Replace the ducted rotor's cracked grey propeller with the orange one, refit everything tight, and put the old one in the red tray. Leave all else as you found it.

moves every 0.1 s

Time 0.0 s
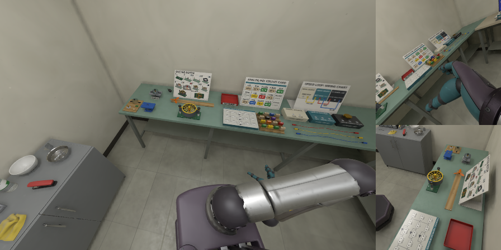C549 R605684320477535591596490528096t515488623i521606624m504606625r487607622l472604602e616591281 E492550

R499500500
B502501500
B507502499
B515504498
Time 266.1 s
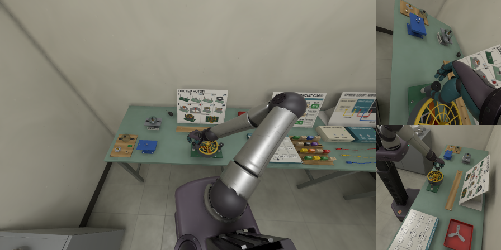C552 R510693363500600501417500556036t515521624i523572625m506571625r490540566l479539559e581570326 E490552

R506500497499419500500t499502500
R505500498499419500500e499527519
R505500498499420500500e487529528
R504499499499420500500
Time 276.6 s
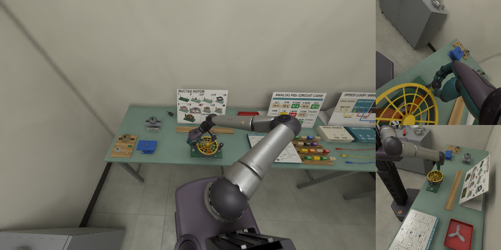C552 R511694362500600500404500474020t510529624i524564625m506564625r490543556l478541551e596597325 E490552

Rt515524492
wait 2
R500499498t516533486i498484494m499485494
R501499497500502500500t517535484i497483493m499484493
R501498497500508500500
R502498496500514500500i497483493
R501498496500520500500
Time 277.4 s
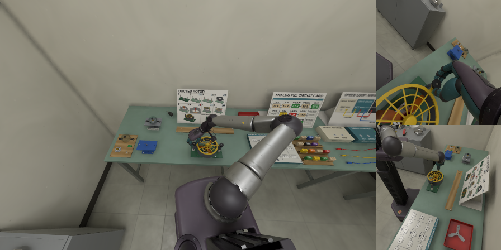C552 R511694362500600500402500479019t510530624i523564625m506564625r490543556l478541551e596596324 E490552

R501498496500522500500
R501498495500523500500t518535483
R501498495500522500500
R500498495500521500500
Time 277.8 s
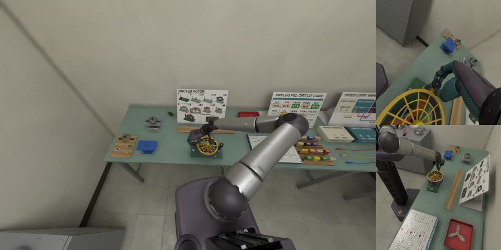C552 R511693362500600500400500501019t510530623i524564625m506565625r490543556l478541551e597591321 E490552

R500498495500519500500t520535483i497482493m499483492
R500498495500518500500
R499498495500517500500
R499498495500513500500
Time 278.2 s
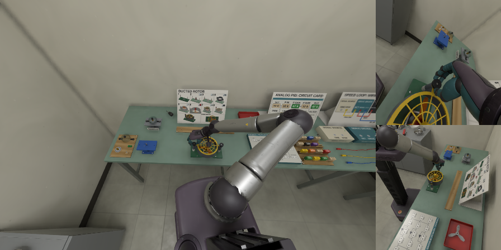C552 R511694362500600501402500519019t509531623i525563625m505565625r490543556l478541551e595585321 E490552

Ri495481492
hold
hold
R499498494499502500500
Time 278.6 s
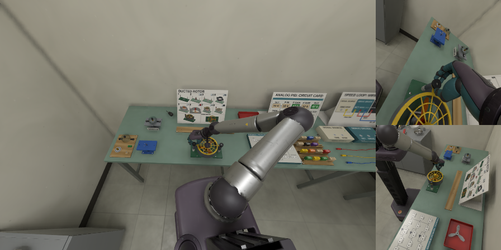C552 R511694361500600501403500525018t508531623i523564625m504564625r490543556l478541551e594583321 E490552

hold
Rt516527490i498485495m501488495
Rt507509498i499495499m501496499
R499499494500499500500t500499500i500501500m500501500
R499499495500489500500t501497500i499504500m500502500
R500499496500476500500t502495500i500505500m499504499
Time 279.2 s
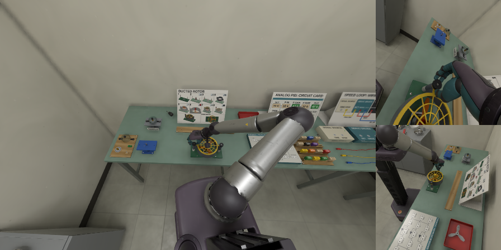C552 R511693361500600500403500523024t506528623i523566625m503568626r490543556l478541551e594583321 E490552

R500500500500457500500t506492500i500507500m501506499r500500503l500500503
R500500503500441499500t508493501i500504500m502506500r500499504l500499503
R500499504500430500500t506497501m503502500r500498507l501498506
R500499503499428500500m502499500r500499504l500499504
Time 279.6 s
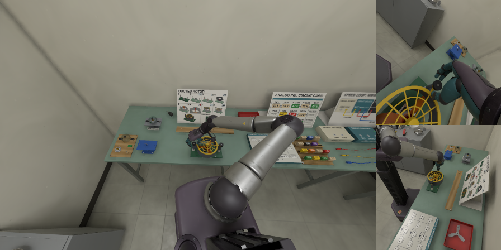C552 R511694362501600501404501471038t514520624i523572625m505573625r490541561l478540555e596598325 E490552

R500498501499446500500t501502500r499501503l500500503
R500498500499467500500r500500502l500500502
Rr500500502
hold
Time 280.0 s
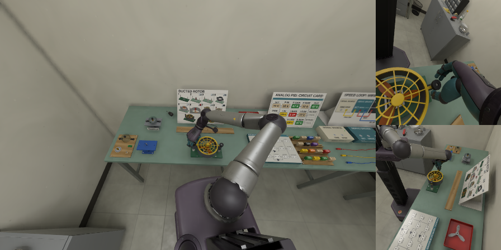C552 R511693362500600500428500430035t515522624i523572625m506572625r490541564l478540558e590604333 E490552

Rr500499501l501500501
Rr500499501
Rt500504500i500496500m500496500r500499501l500499501
R499500499
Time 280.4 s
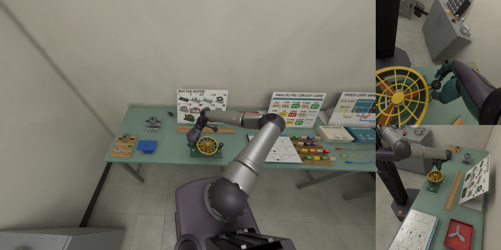C552 R511693362500600500429500429033t515523624i523571625m506571625r490540566l479539559e589604333 E490552

R499501499t500504500i500496500m500496500
Rt500504500i500496500m500496500
Rt500499500i500496500m500496500
R500500499t500498500i500496500m500496500
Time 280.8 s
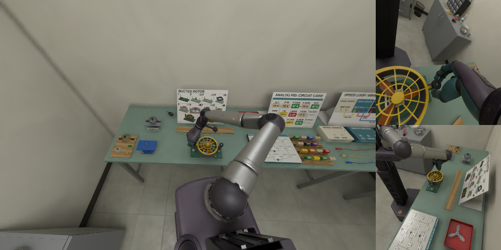C552 R511693362500600500429500429026t515525624i523565625m506565625r490540566l478539560e589604333 E490552

R500500499500502500500i500495500m500501500
R500500500500510500500t501509498i500497499m500497499r500500499l501501499
R501500500500519500500t502519495i499494497m500493497r500500497l501501497
R501499499500526500500t502522494i498492497m500491497
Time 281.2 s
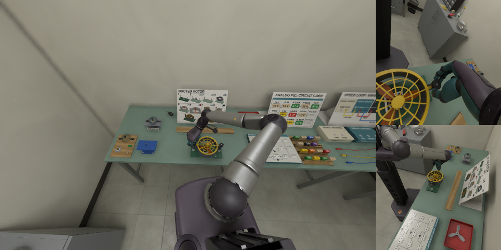C552 R511694362500600500422500438022t515527624i524563625m507564625r490540564l479540558e590603332 E490552

R500499499500527500500t501516496i499493498m499493497r500500497l501500497
R499499499500521500500t503516496i499492498m499491497r500500497
R499499500t505518495i499491497m499489496r500500497l500500498
Rt507521494i498491497m499488495r500500497l500500498
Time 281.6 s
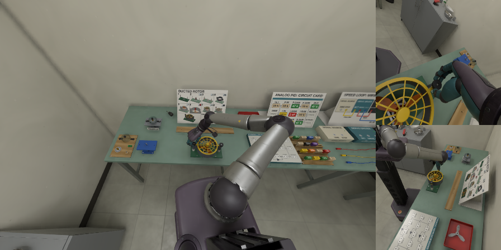C552 R511694362500600499410500455021t511528624i524562624m506565625r490540560l479540555e594601329 E490552

Rt508522493m499487495r500500497l500500498
Rl500501498
Rr500501498l500501498
Rt509526491i497489496m500485493
R500499500t510532487i497486495m499482492l500501499
R501499500501502500500t510533486i497485494r499501499l500501499
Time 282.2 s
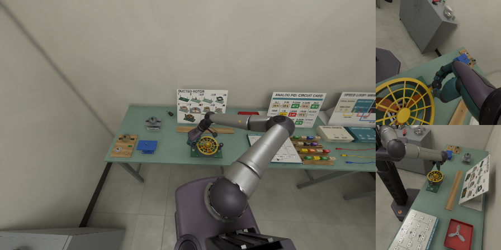C552 R511694362500600499410500456020t512528623i524562624m506565625r490541557l478541552e594601328 E490552

R501499500501507500500m499482491
R501499499501514500500r500501499
R501499499501519500500
R501499499500522500500
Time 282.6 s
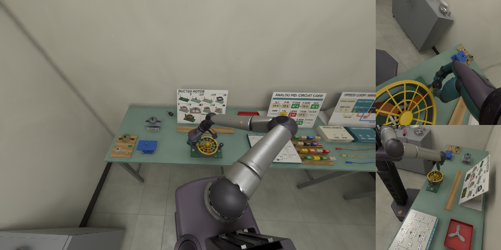C552 R511694362500600500406500466020t511529623i524561624m506566625r490542556l478542551e596600326 E490552

R501499499500522500500t512532487m499480491r499502499
R500499499500522500500
R500498499501520500500
R500498499501518500500t515532486
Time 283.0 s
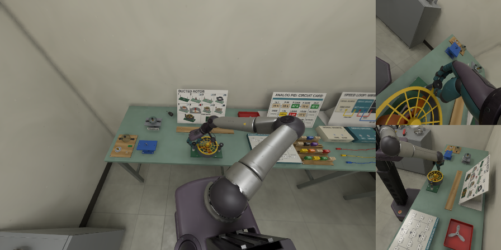C552 R511694361500600499401500487019t509530623i524560624m506566625r490543556l478542551e597596323 E490552

R500498500501513500500
hold
Rt518532486i497487495m500479490
R500499500500503500500
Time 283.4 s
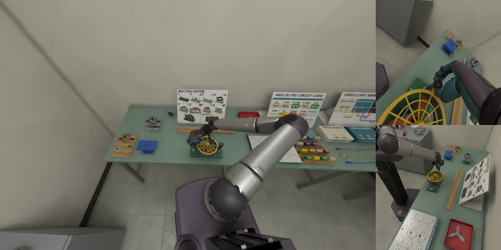C552 R511694361500600500400500497019t508530623i525560624m506566625r489543556l478542551e598593322 E490552

hold
Rt519533486m498478489
Rt515525491i497490497m498483493
Rt505509498i499497499m499494498
Rt500499500i500501500m500501500
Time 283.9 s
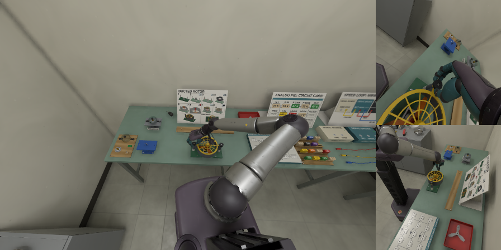C552 R511694361500600500400500498019t509529623i526560624m507567625r489543556l478542551e598593322 E490552

R500498500t500497500i500503500m501503500
R500497500t501495500i500505500m501504500
R500495500t504483500i499519500m500515499r500498504l501498502
R500490499t505486501i499521500m499513500l501498505
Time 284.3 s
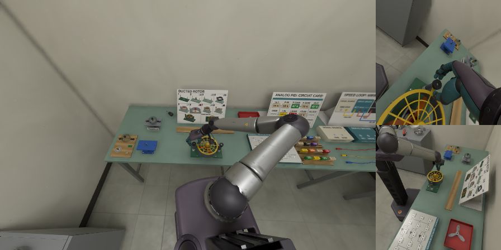C552 R511693362500600500400500499044t510518623i526574625m508579625r490542558l478540552e598592322 E490552

R500481498t505491501i498514500m498506500r500498507l500499504
R501469498501498500500t503498501i499503501r500500504l500499503
R502455495504489500500i499498501r500500504l500500502
R505445491508476500500m500499500
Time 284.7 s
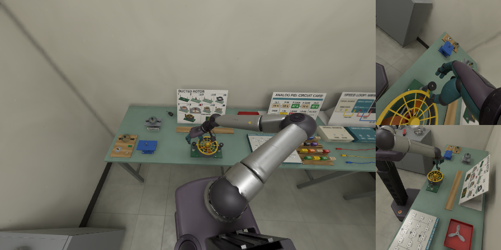C552 R512685361500600501400500496054t514513624i524581626m506581625r490541563l478539556e598588319 E490552

R511441482514459499500r500500502l501500502
R519444473519444497500r500500502
R529457461522434493500l500500502
R537472453524429488500r500499501e512486468
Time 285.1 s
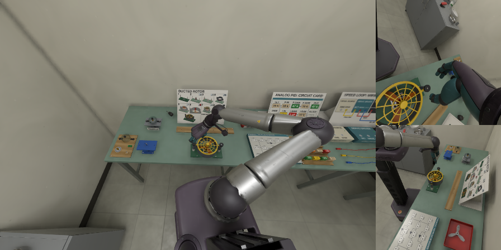C552 R518667354497598522420511442053t514513625i524580626m506580625r490541566l478539559e602583310 E490552

R540486448525428483500l500500501e508480467
R539494449526429479500e503473467
R535499454527431474500e494464473
R530501460528435470500e486459480
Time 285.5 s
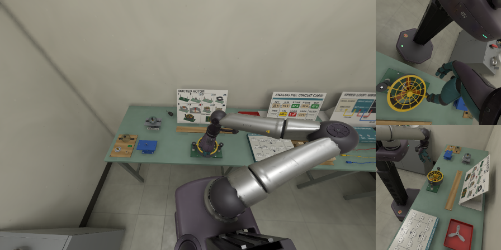C552 R529664340493589546484544412053t514513625i524580626m506580625r490540566l478539560e604576300 E490552

R522501470525444471500e481461489
R515501478520456475500
R508500487513472483500
hold
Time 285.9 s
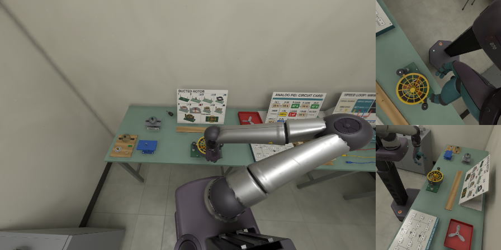C552 R534664334490579560535559428053t514513625i524580626m506580625r490540566l478539560e599565297 E490552

hold
hold
hold
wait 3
R501501500
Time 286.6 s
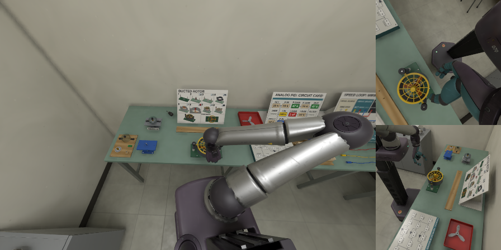C552 R534664334490579561539559429053t514513625i524580626m506580625r490540566l478539560e597564298 E490552

hold
hold
hold
hold
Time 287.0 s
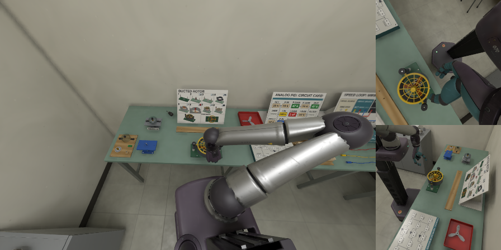C552 R534664334490579561539559429053t514513625i524580626m506580625r490540566l478539560e597564298 E490552

hold
hold
hold
hold
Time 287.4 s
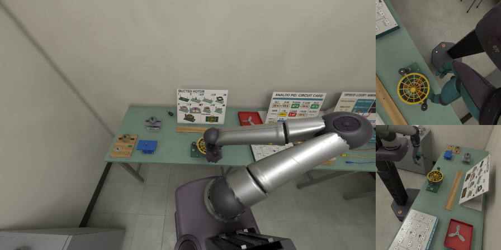C552 R534664334490579561539559429053t514513625i524580626m506580625r490540566l478539560e597564298 E490552

done
